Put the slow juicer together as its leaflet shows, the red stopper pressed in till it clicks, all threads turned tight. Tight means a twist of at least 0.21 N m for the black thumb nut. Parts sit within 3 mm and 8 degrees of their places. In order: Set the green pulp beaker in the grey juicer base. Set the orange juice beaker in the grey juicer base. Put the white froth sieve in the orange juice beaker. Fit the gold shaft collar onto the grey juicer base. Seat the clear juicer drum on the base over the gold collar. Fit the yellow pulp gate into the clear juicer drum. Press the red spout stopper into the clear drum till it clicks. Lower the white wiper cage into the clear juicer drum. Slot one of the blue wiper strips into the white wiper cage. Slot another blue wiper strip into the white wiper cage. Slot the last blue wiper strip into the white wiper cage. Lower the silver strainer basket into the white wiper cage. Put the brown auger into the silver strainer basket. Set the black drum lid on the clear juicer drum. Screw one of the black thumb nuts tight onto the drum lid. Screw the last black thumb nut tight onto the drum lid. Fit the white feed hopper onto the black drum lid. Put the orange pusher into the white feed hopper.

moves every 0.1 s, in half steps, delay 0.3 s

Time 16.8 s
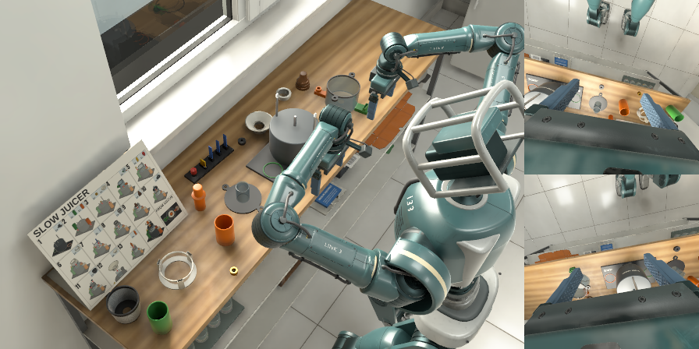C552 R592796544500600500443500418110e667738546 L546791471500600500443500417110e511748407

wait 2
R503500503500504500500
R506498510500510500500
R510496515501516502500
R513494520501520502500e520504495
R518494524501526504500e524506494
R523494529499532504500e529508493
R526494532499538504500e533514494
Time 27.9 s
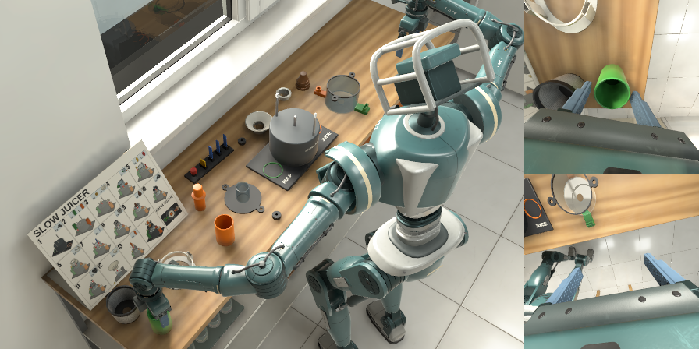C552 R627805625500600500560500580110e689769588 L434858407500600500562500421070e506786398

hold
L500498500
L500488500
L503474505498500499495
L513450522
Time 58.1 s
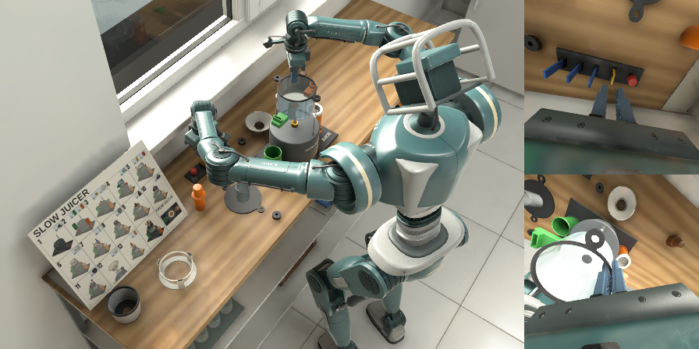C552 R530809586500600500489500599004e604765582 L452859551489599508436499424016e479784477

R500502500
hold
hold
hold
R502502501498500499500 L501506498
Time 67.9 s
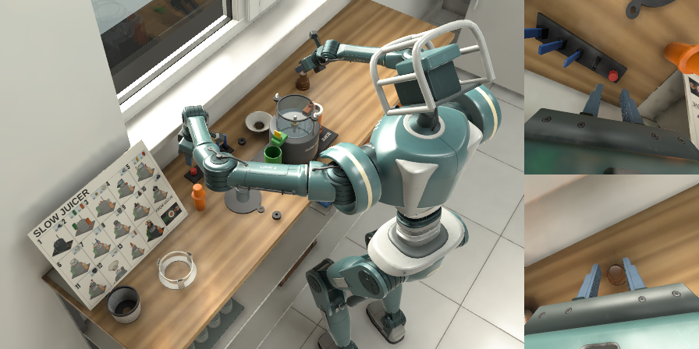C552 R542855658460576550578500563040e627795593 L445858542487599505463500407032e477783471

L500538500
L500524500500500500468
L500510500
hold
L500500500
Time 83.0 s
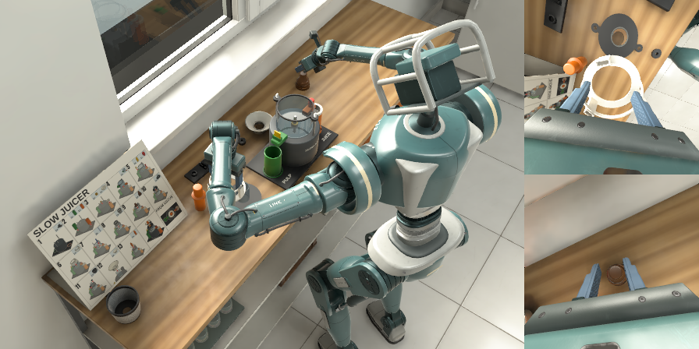C552 R542855658460576551578500563040e627796593 L479829501499600499590500456074e484777424

L574448601501460498500
L576464602502460499500
L576480602502460501500
L576492602500460500500e520472622
L574498601500458500500e530472616
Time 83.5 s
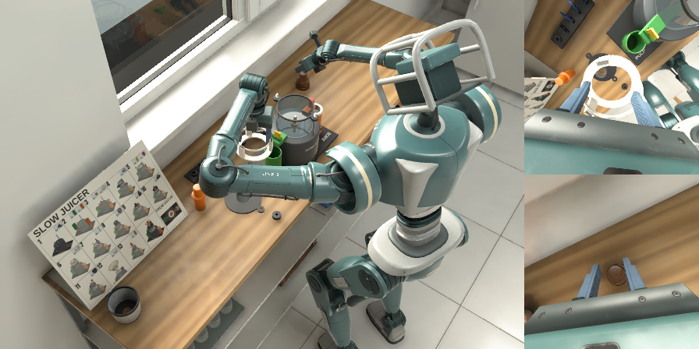C552 R542856659460576550578500563040e627795593 L499813528500600499600500492074e477767455

L574500601500458500500
L574502601502460501500
L568502593502464501500
L557502578502470499500
L538506552502480499500
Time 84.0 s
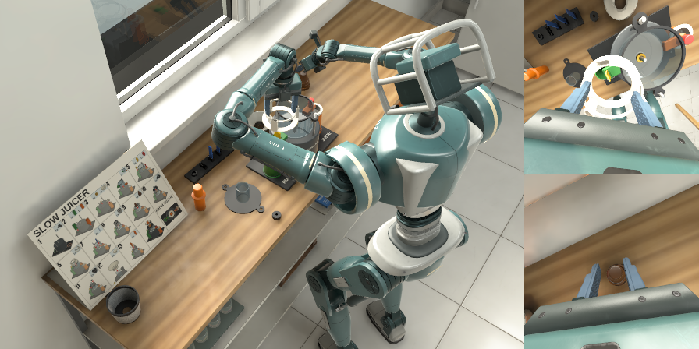C552 R542855658460576551578500563040e627795593 L519811555499600498596501529074e484760487

L517510528502490501500
L506508510500496500500
L501504502
hold
hold
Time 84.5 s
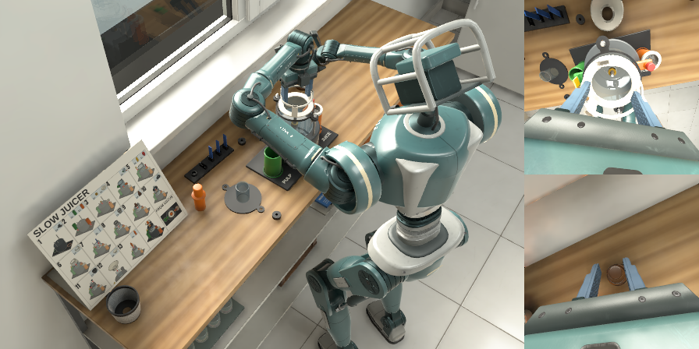C552 R542855659460576550578500563040e627795593 L530813570499600499588501547074e494760505

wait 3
L498502499
L496506499502500501500
L498518499
L500528500
L500536500
L498542499
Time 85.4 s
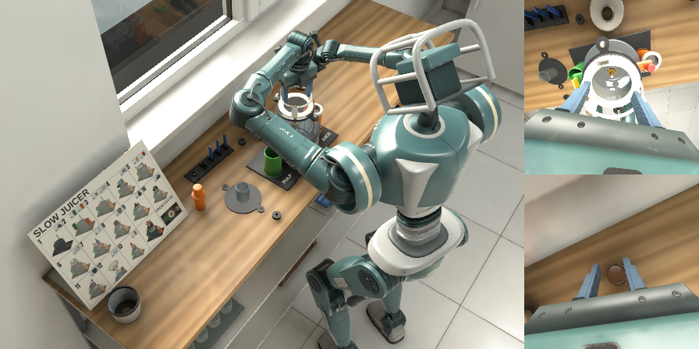C552 R542855659460576550578500563040e627795593 L530814570500600499588501547074e494760505

L500544500
L500544500
L500544500
L500542500
L499538502
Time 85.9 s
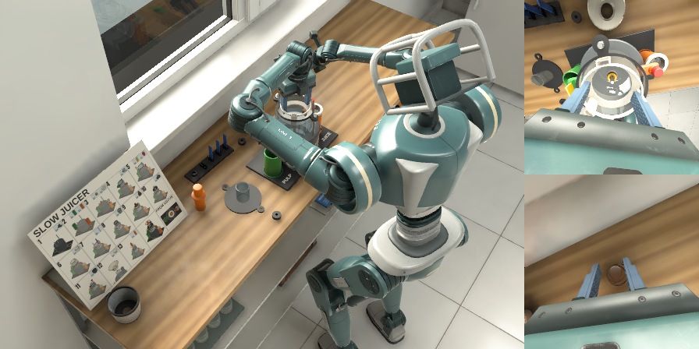C552 R542855658460576550578500563040e627795593 L530824570500600500588501547074e493765506

L500530500
L500520500
L500510500
hold
hold
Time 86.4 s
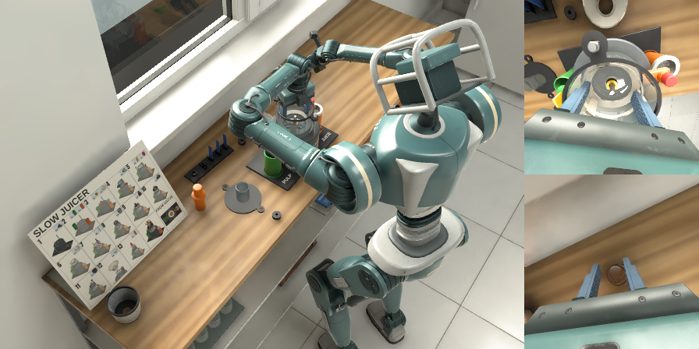C552 R542855659460576550578500563040e627795593 L530834570500600500588501547074e493770507

hold
hold
hold
hold
hold
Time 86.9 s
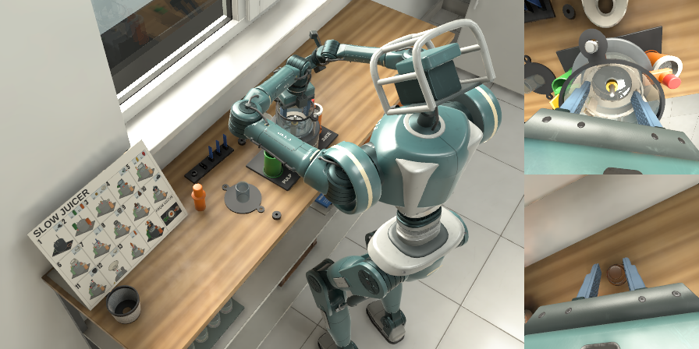C552 R542855659460576550578500563040e627795593 L530835570500600500588501547074e493771507

hold
hold
L500500500500500500489
hold
hold
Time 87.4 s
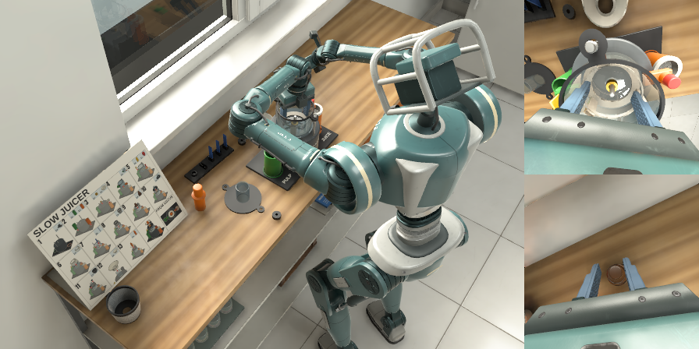C552 R542855658460576550578500563040e627795593 L530835570499600500588501547074e493771507

hold
hold
L500492500
L500478500
L500454500
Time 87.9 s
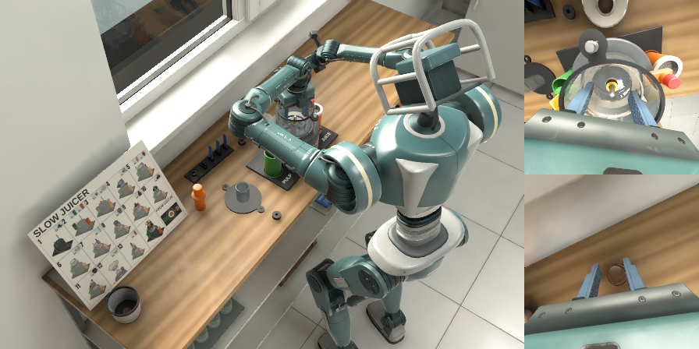C552 R542855658460576550578500563040e627795593 L530835570499600499588501547063e493771507

L500428500
L489420501502498501500
L471428500503496503460e497458482
L439450502505490504460
L408474504509484507460
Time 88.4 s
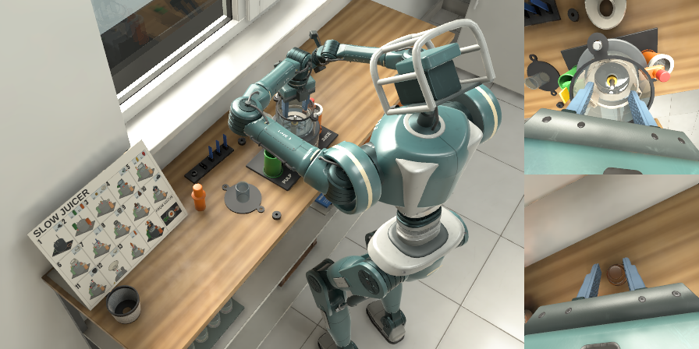C552 R542855659460576550578500563040e627795593 L530826570500600500588501547063e493766506

L384494506512480508468
L374504505514478508500
L370520504514476510500
L370544506513476512500
L376568505511478511500
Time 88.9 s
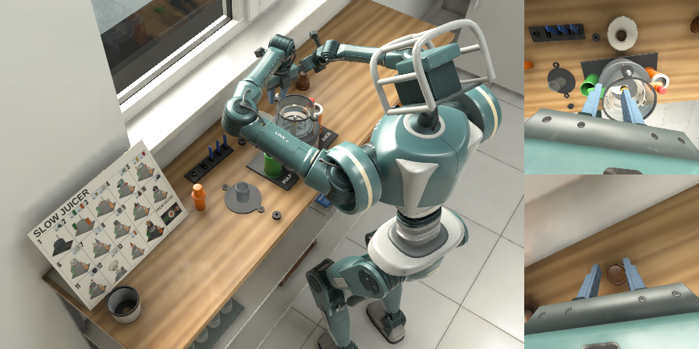C552 R542855658460576550578500563040e627795593 L512815571495600506582501557030e489761498

L383588503509480511500
L410598502508484508500
L445602504507490506500
L474594503
L491584502e503530511
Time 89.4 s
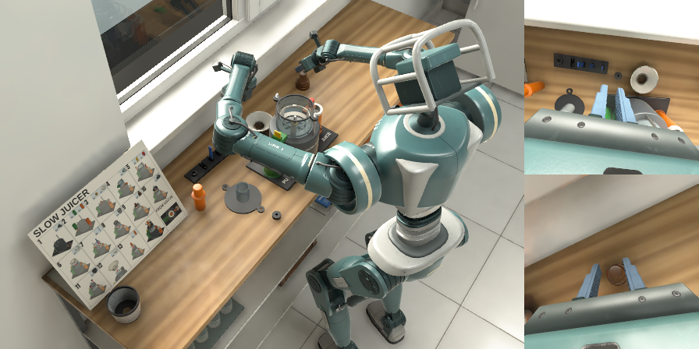C552 R542855658460576550578500563040e627795593 L478828572484598515569500573016e483769490

L500560500e504520509
L502532501
L502512501
hold
L502500501
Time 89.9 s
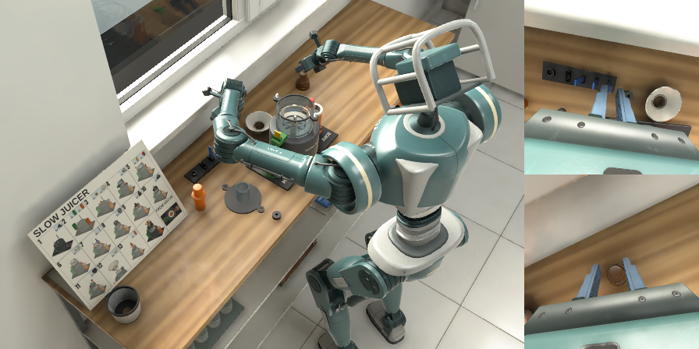C552 R542856659460576550578500563040e627796593 L470851572480597516565500576016e483779491

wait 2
L500500500
L501504498500498500500
L501512496
L503520497500498500500
L502526499
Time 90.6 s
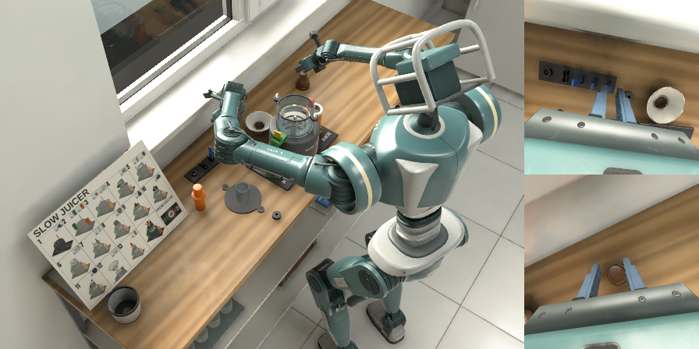C552 R542855659460576550578500563040e627796593 L470853572480597517565500576016e483780491

L500524500
L500516500500500500484
L500506500
hold
hold
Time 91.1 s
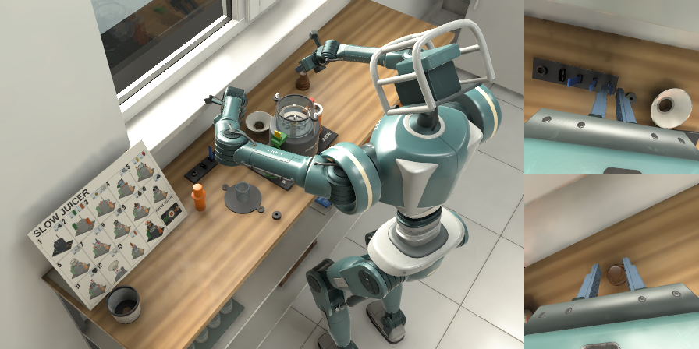C552 R542855659460576550578500563040e627796593 L471858572480597516564500577016e483782492

L498498499
L498486499
L500468500
L502442501
L500420500
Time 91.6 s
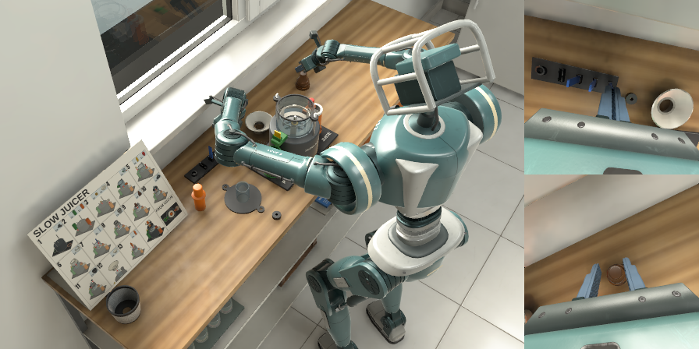C552 R542855659460576550578500563040e627796593 L471858571480597516564500577003e483782492

L500404500
L502402499500502500500
L516400502500512500500
L534400505500530500500
L564400509500556500500
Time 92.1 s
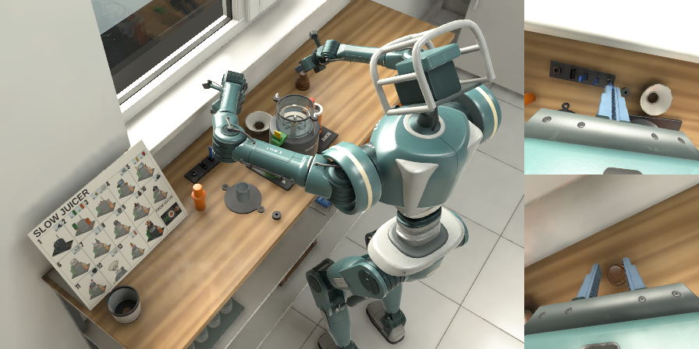C552 R542855659460576550578500563040e627796593 L471839572480597517564500576003e482775489

L592402513499578502500e505456495
L608402513499592502500
L615408513498598499500
L615430513499598498500
L613452512501596498500
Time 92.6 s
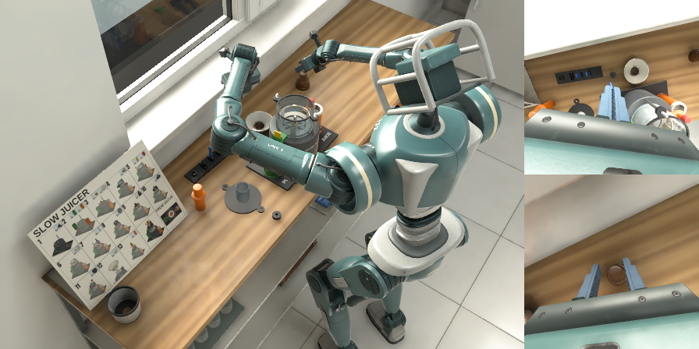C552 R542855659460576550578500563040e627796593 L487812574489596525592501539003e483764487

L603476510500588500500
L587494507500576500500
L555514505500550500500
L526532503501524498500
L508554502501508498500
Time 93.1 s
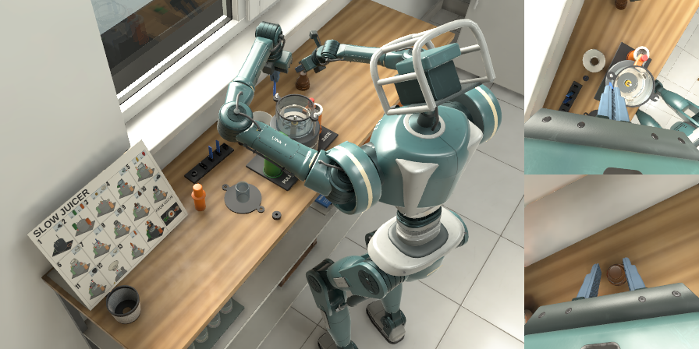C552 R543855658460576550578500563040e627795593 L516798577511597523590500456003e487759493

L502564501e493522496
L500552500
L500530500
R500500500 L498514499
hold
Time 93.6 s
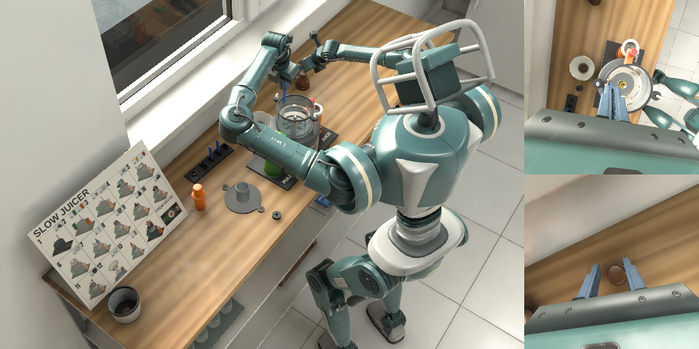C552 R542855659460576550578500563040e627795593 L521810577516596521580500441003e487764496

hold
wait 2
L497500503
L495500505
L493502504498502499500
L493506504
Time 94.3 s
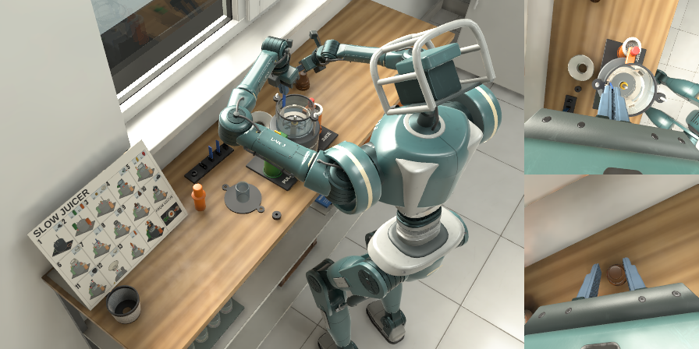C552 R542855659460576550578500563040e627795593 L521812577516596521581500441003e487766496

L495516503
L499528502
L500534500
L500532500
L500524500
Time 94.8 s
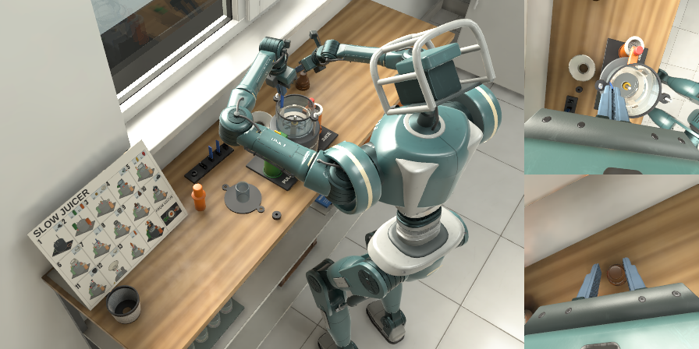C552 R542855659460576550578500563040e627795593 L519815578516597520580499440003e487767497

L500514500
L500508500
hold
hold
hold
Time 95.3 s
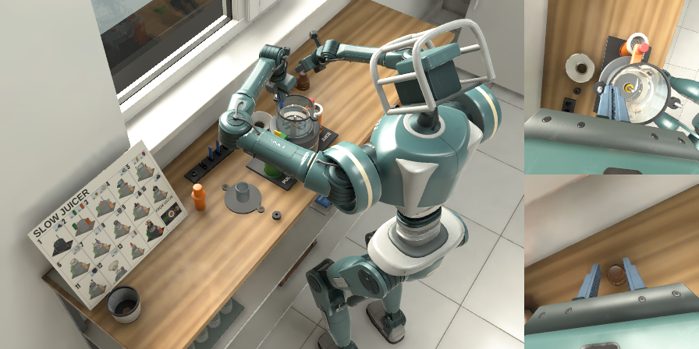C552 R542855659460576550578500563040e627795593 L520821578516597520580499440003e486770497

L501500498
hold
L502500499
hold
hold
hold
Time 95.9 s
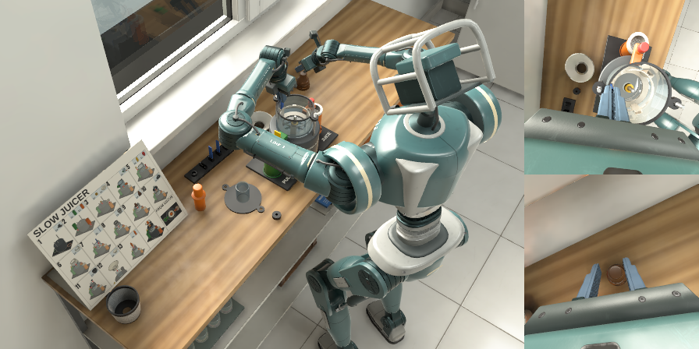C552 R542855659460576550578500563040e627795593 L520821578516597520580499440003e486770497

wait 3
L500500500500500500510
L500500500500500500506
hold
hold
L500492500
L500480500
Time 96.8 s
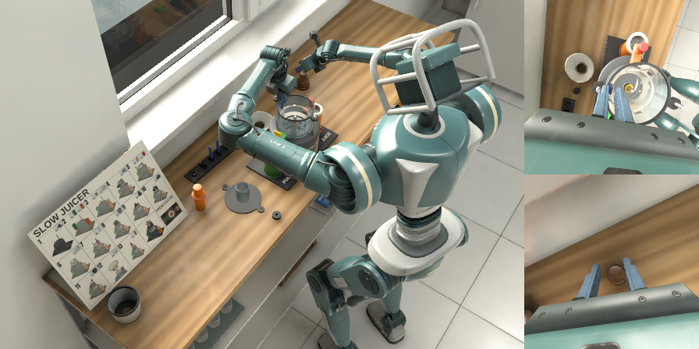C552 R542855659460576550578500563040e627795593 L520821578516597520580499440008e486770497

L500470500
L500466500
L486474498500488500500
L463490492500470500500
L431512485500446500508
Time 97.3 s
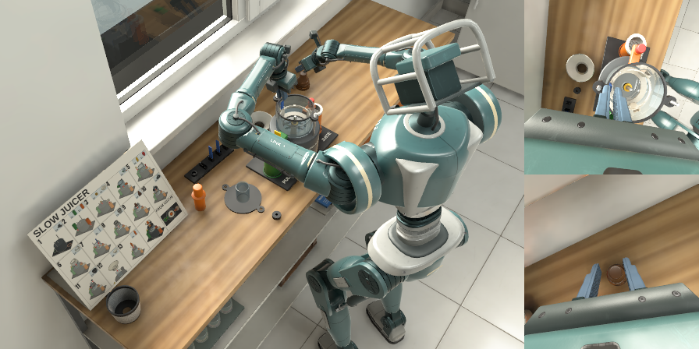C552 R542855659460576550578500563040e627795593 L520818578516597520580499440008e486769497

L401534481500424500500
L382558476498408499500
L375582472498402499500
L373596471499402502500e486526467
L373600471499402502500
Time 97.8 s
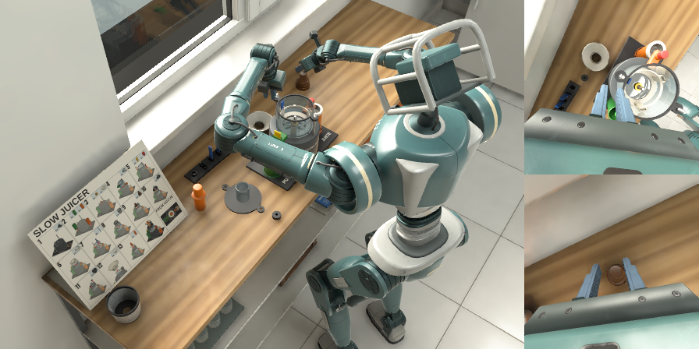C552 R542855659460576550578500563040e627795593 L506818575508597525596499474016e483768490

L387596473500410500500
L407590476500426500500
L436572484499448502500
L469544493499474502500
L490520497502492501500
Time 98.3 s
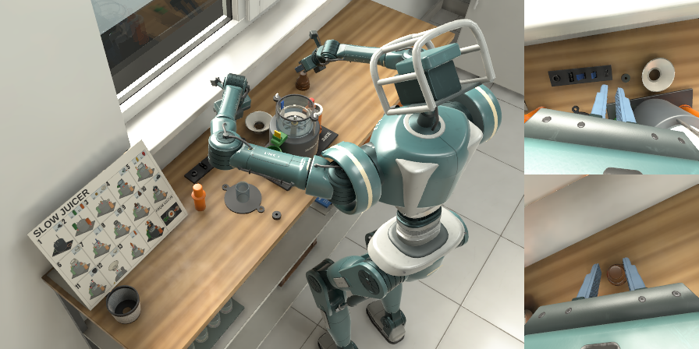C552 R542855659460576550578500563040e627795593 L476839569487597522586500552016e480776483

L498506499502498501500
hold
hold
hold
hold
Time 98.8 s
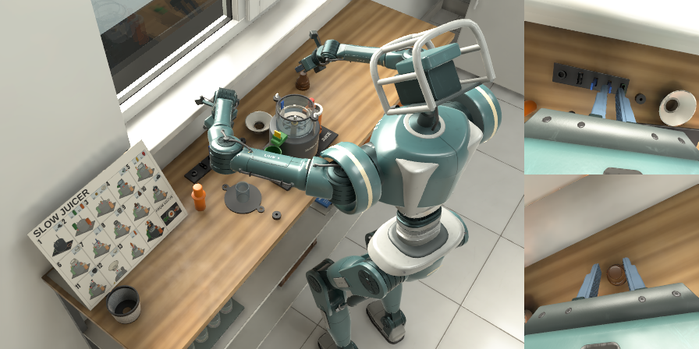C552 R542855659460576551578500563040e627795593 L465853565481597517565500576016e480781484

L501504498
L501510496
L501520496
L501524498499500502500
L500522500
L500514500500500500484
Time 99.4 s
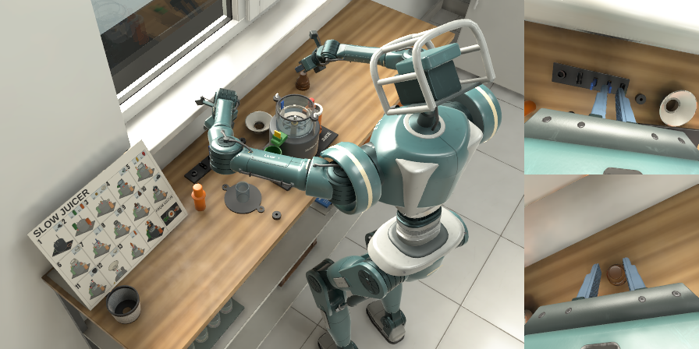C552 R542855659460576550578500563040e627795593 L465854565481597517565500576016e480781484

L500506500
hold
L500500500
L500498500
L500486500
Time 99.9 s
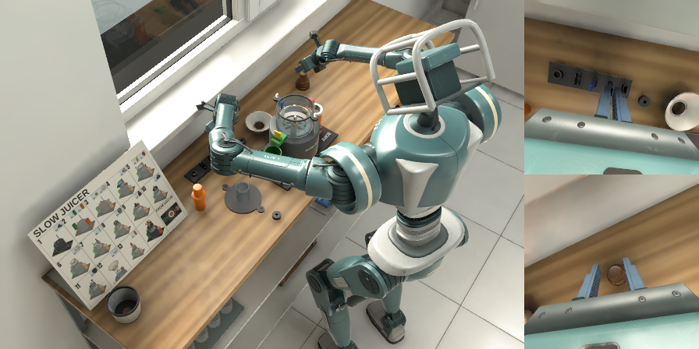C552 R542855659460576550578500563040e627795593 L465858565480597517565500576004e481783485

L500468500
L500442500
L501420498
L502406499498498499500e498452491
L509402498498496499500
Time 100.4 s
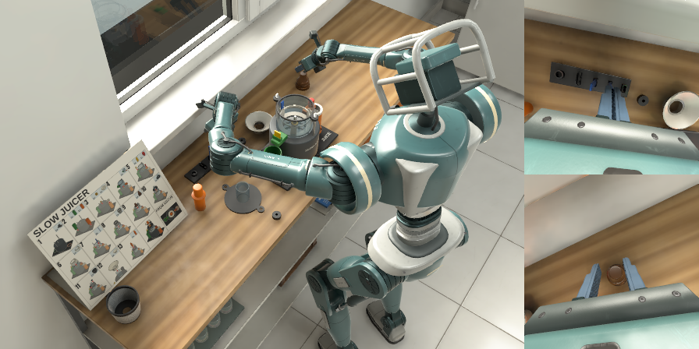C552 R542855659460576550578500563040e627795593 L465855565480597517565500576003e480782484

L536400497500492500500
L564400493500484500500
L594400491500476500500
L615402488498470499500
L625410489498466499500
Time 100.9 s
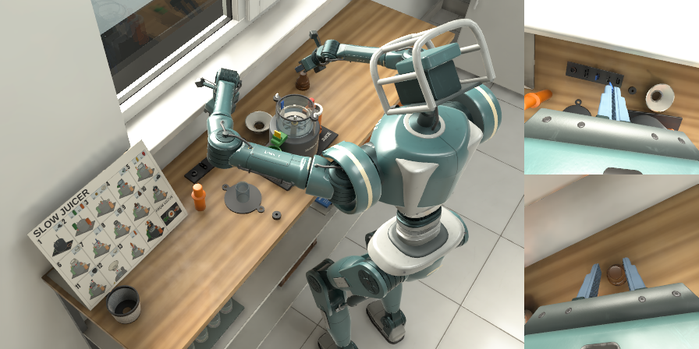C552 R542855659460576550578500563040e627795593 L468831564480597516562500578003e480771481

L628422487498466499500
L628448487501466498500e531454544
L626474487501466498500
L620492487498468499500
L608500490498472499500
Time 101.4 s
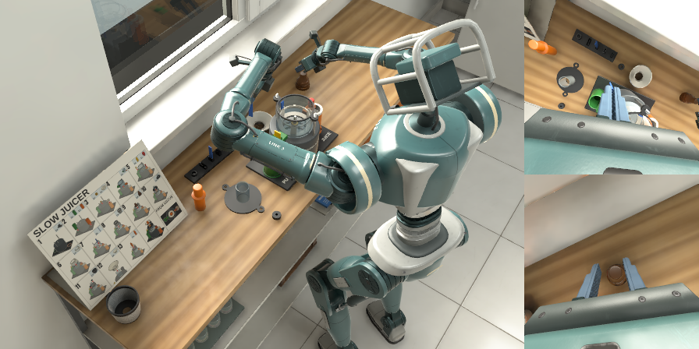C552 R542855659460576550578500563040e627795593 L497806562476596510539500592003e484758487

L577506492500480500500
L545512496501488498500
L519532497
L506548500
L499546502
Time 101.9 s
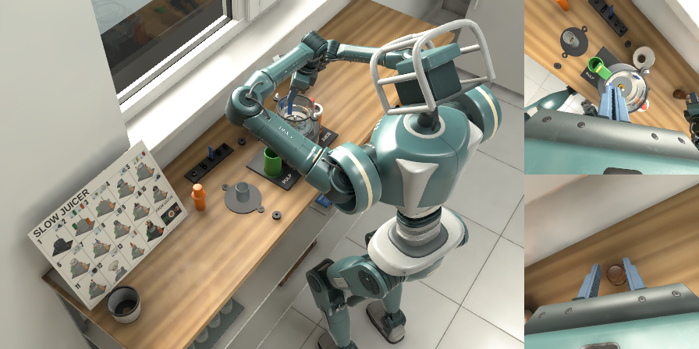C552 R543855659460576550578500563040e627795593 L526803559473596504514500599003e493751499

L498532501
L500514500
hold
L500500500
hold
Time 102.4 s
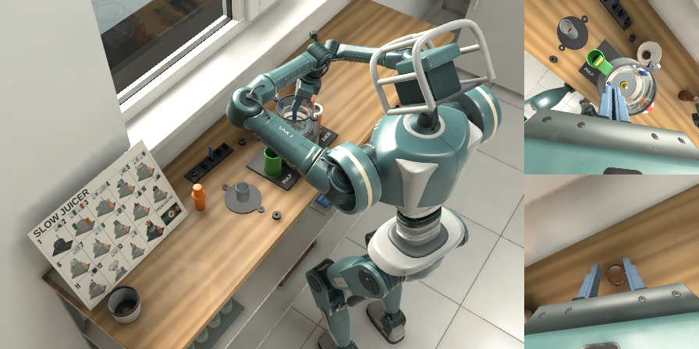C552 R542855659460576550578500563040e627795593 L529812558474597503512500599003e493755502

hold
L499500498
L497500495
L498502493502498499500
L500504494
L501512496
L501522498
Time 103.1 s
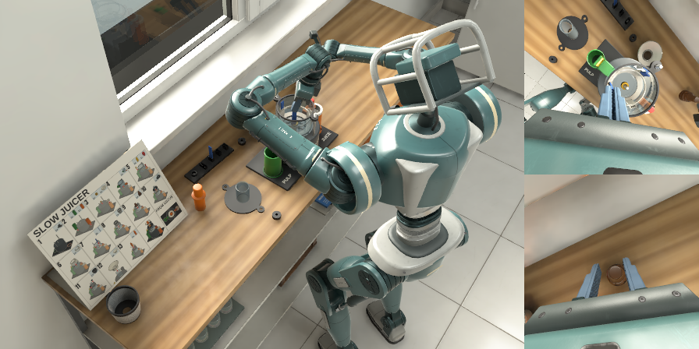C552 R542855659460576550578500563040e627796593 L528813558474597503512500599003e492756501

L500530500
L500532500
L500526500
L500516500
L500508500
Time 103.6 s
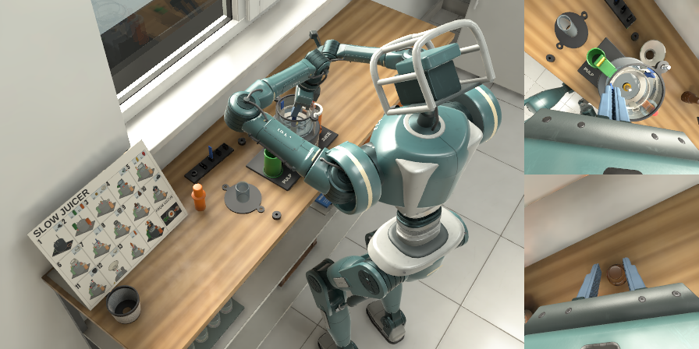C552 R542855659460576550578500563040e627796593 L528818557475597504511499599003e491758501

L500506500
hold
hold
hold
L500500500500500500510
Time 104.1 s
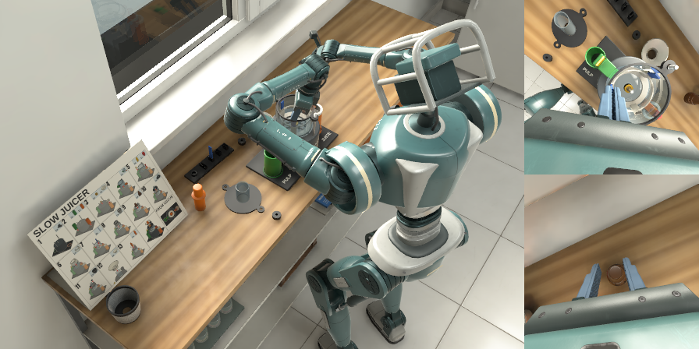C552 R542855659460576550578500563040e627795593 L528821557475597504511499599003e491760501

L500500500500500500506
hold
hold
L500494500
L500482500
L490478499500502500500
